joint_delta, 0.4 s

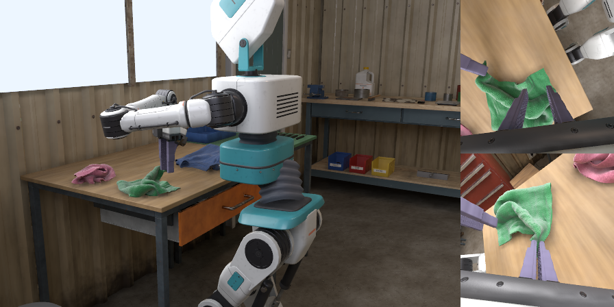R joints 89 36 -106 89 -53 51 -17, 473 -30 849, -11 63 -77, 75 -45 -48, 5. L joints 80 29 -79 114 -95 100 153, 378 80 886, 1 1 -100, -93 37 0, 41. Torso joints 316. Base. Camera -670 1351 1303, 51 -83 -22, -85 -52 0

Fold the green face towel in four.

R500499500499501501499495 L494499494504494492459500 B500500500
